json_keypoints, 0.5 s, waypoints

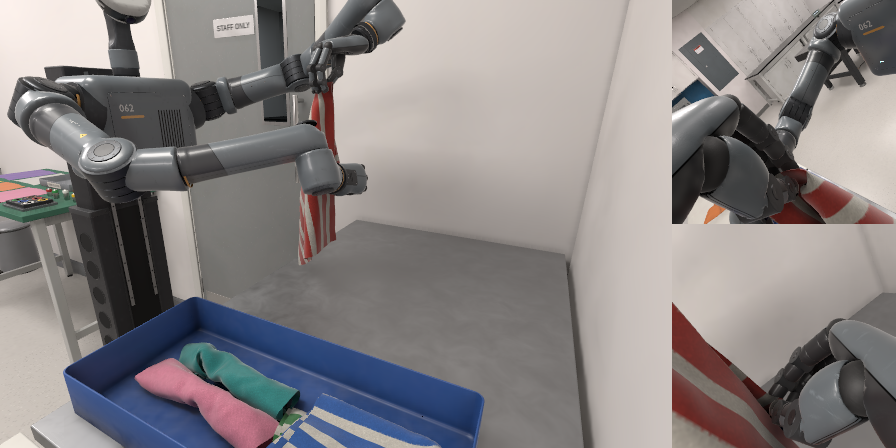R 585 152 1070, -68 63 -38, 68 73 0, 0, tips 17 43 121, 24 56 123, 6 56 123, -13 54 121. L 550 127 1280, -17 -30 -94, 46 82 -34, 0, tips 16 -42 122, 24 -56 124, 6 -58 124, -13 -52 121. Base. Camera 1004 -626 1260, -46 83 -32, 88 48 0
{"right": {"points": [666.0, 75.8, 1115.0, 577.8, 144.2, 1069.9, 591.4, 158.9, 1070.0], "thumb": [17.3, 43.0, 120.8], "index": [24.4, 56.5, 123.3], "middle": [5.6, 56.2, 122.9], "ring": [-13.2, 54.3, 120.7]}, "left": {"points": [570.3, 162.4, 1392.4, 554.6, 134.8, 1276.3, 545.3, 118.4, 1283.1], "thumb": [16.4, -42.3, 121.7], "index": [24.3, -56.0, 124.1], "middle": [5.6, -58.0, 124.2], "ring": [-13.0, -51.9, 121.0]}, "base": [0.0, 0.0, 0.000]}

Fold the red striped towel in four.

{"right": {"points": [665.1, 76.5, 1114.7, 576.8, 144.8, 1069.7, 590.4, 159.5, 1069.8], "thumb": [19.2, 57.9, 114.9], "index": [23.4, 45.5, 119.4], "middle": [5.6, 52.3, 121.9], "ring": [-13.3, 53.6, 120.7]}, "left": {"points": [570.4, 162.5, 1392.5, 554.7, 135.0, 1276.3, 545.3, 118.4, 1283.2], "thumb": [19.4, -57.0, 115.7], "index": [23.4, -45.6, 120.0], "middle": [5.6, -52.9, 122.0], "ring": [-13.1, -52.3, 121.1]}, "base": [-0.2, 0.0, 0.000]}
